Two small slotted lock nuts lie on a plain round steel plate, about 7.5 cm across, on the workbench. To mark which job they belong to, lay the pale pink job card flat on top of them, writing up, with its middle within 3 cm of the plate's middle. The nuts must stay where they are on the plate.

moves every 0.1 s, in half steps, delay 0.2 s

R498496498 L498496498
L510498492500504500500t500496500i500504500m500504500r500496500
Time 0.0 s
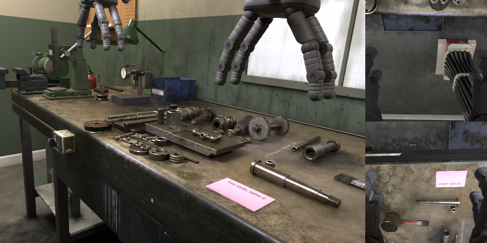C514 R530511351500600500432500573126t518426647i518574647m482574647r482426647e542464271 L445501434500600500568500427126t518574647i518426647m482426647r482574647e370456403

L530500483500510500500t500493500i500507500m500507500r500493500
L551502473500518500500t500490500i500510500m500510500r500490500
L569506462500524500500t500490500i500510500m500510500r500490500
L579514458500530500500t500491500i500511500m500511500r500489500
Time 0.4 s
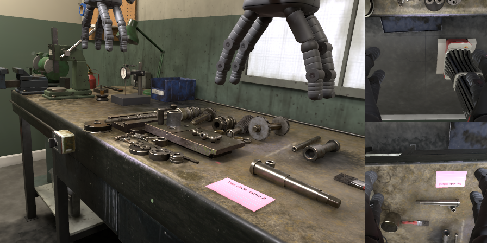C514 R530510351500600500432500573126t518426647i518574647m482574647r482426647e542464271 L451501431500600500563500422117t518567647i518433647m482433647r482567647e375456403

L583520456500536498500t500493500i500511500m500511500r500489500e566494498
L581524456500538498500t500495500i500511500m500511500r500489500e566496496
L573526460500538500500t500495500i500511500m500511500r500489500e562502496
L567526462500538500500t500494500i500504500m500504500r500496500e560508496
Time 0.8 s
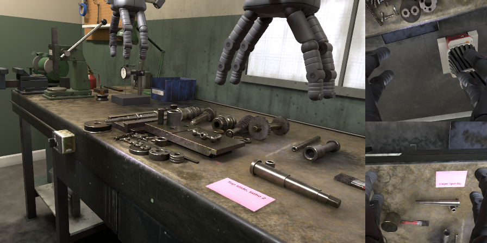C514 R530511351500600500432500573126t518426647i518574647m482574647r482426647e542464271 L469506422500600500541500409094t518557647i518447647m482447647r482553647e389454403

L565528464500538498500t500493500i500504500m500504500r500496500e556512497
L563530466500538498500t500492500i500503500m500503500r500497500e556514495
L563532466500538498500t500499500i500508500m500508500r500492500e558514492
L559534466500538500500t500488500i500525497m500525497r500475497
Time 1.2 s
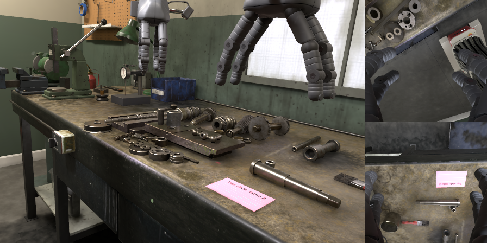C514 R530511351500600500432500573126t518426647i518574647m482574647r482426647e542464271 L483513415500600500514500401079t518548647i518453647m482453647r482547647e402456402

L559536466500540498500t500501500i500501500m500501500r500499500
L557538469500538498500t500501500i500496500m500496500r500504500
L557538469500538500500t500503500i500488501m500488501r500512501
L557540469502538500500
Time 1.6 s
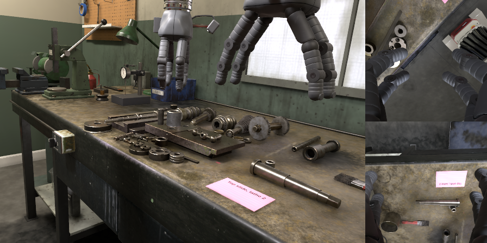C514 R530510351500600500432500573126t518426647i518574647m482574647r482426647e542464271 L496521408500600500485499401068t518546647i518461647m482461647r482539647e415461400

R500498498 L557544469502538498500i500497500m500497500r500503500
L559548468500538498500
L559550468500538498500
L563558466500538500500
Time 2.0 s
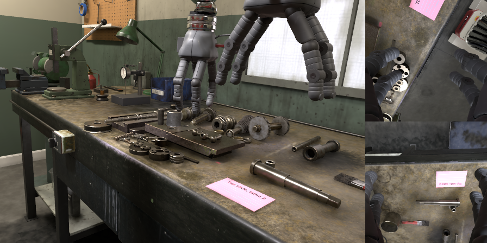C514 R530511351500600500432500573126t518426647i518574647m482574647r482426647e542464271 L509531402500600500457500409073t518545647i518456647m482456647r482544647e428467397

L563564464500538500500e565544464
L563574464500534498500e565548460
L561582466502530498500
L551580473502520498500
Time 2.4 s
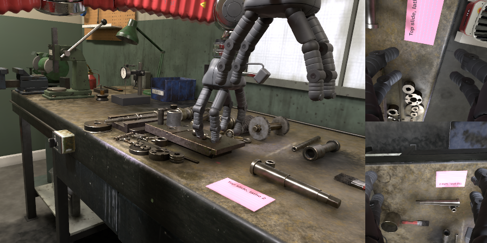C514 R530511351500600500432500573126t518426647i518574647m482574647r482426647e542464271 L523546395500600499434499425074t518545647i518456647m482456647r482544647e442477389

L539574479
L522560487500502498500
L510544492
L504526496
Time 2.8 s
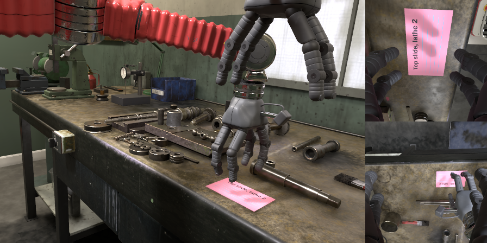C514 R530511351500600500432500573126t518426647i518574647m482574647r482426647e542464271 L532562390500600500427500431074t518545647i518456647m482455647r482544647e452489382

L500510498
hold
hold
hold
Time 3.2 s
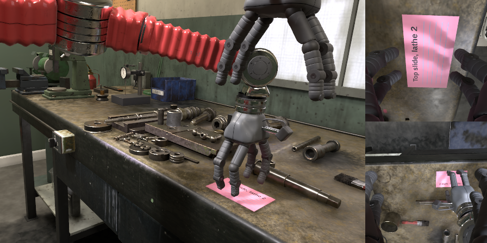C514 R530511351500600500432500573126t518426647i518574647m482574647r482426647e542464271 L533566390500600500427500431074t518545647i518456647m482455647r482544647e452491381

hold
hold
L498494498
hold
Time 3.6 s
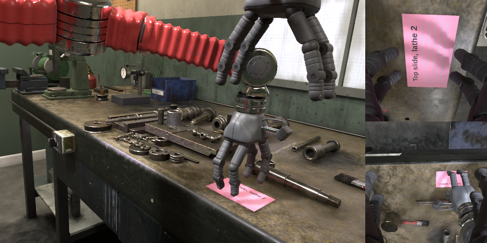C514 R530511351500600500432500573126t518426647i518574647m482574647r482426647e542464271 L533566390500600500427500431074t518545647i518456647m482455647r482544647e452491381

L498494498
hold
hold
hold
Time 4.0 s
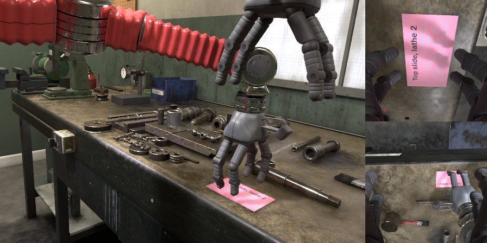C514 R530511351500600500432500573126t518426647i518574647m482574647r482426647e542464271 L533566390500600500427500431074t518545647i518456647m482455647r482544647e452491381

L498502498
L496506496500500502500
L496508496
L498506496500502500500
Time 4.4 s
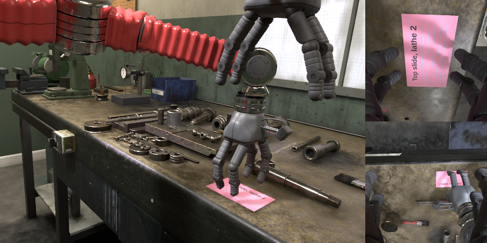C514 R530511351500600500432500573126t518426647i518574647m482574647r482426647e542464271 L532567390500600500427500431074t518545647i518456647m482455647r482544647e452491381

L498508498
L496508498
L498508498
L500508498
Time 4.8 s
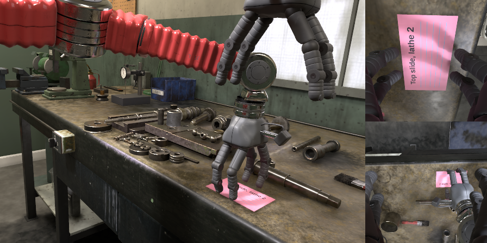C514 R530511351500600500432500573126t518426647i518574647m482574647r482426647e542464271 L532569389500600500427500432074t518545647i518456647m482455647r482544647e452493381

L500510498
L498496498
Li500499500m500499500
hold
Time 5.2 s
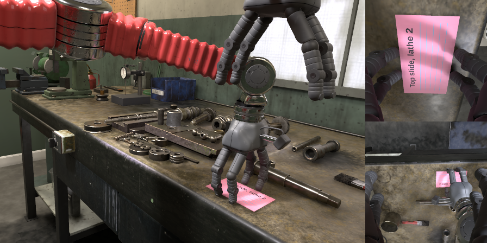C514 R530511351500600500432500573126t518426647i518574647m482574647r482426647e542464271 L532570389500600500427500432074t518545647i518455647m482455647r482545647e452493381

hold
hold
hold
Li500501500m500501500r500499500
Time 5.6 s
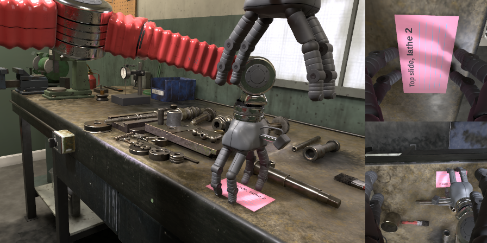C514 R530511351500600500432500573126t518426647i518574647m482574647r482426647e542464271 L532570389500600500427500432074t518545647i518455647m482455647r482545647e452493381

Lt500497499i500504500m500504500r500496500
Lt500496500i500505500m500505500r500495500
Lt500495500i500505500m500505500r500495500
Lt500495500i500505500m500505500r500495500
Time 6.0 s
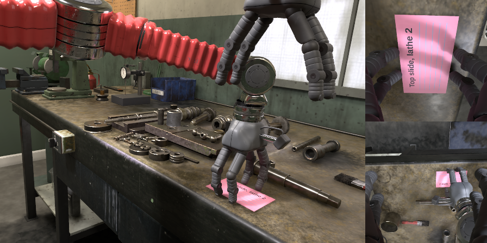C514 R530511351500600500432500573126t518426647i518574647m482574647r482426647e542464271 L532570389500600500427500432069t518543647i518458647m482458647r482542647e452493381

Lt500495500i500505500m500505500r500495500
Lt500495500i500505500m500505500r500495500
Lt500495500i500505500m500505500r500495500
Lt500495500i500505500m500501500r500499500
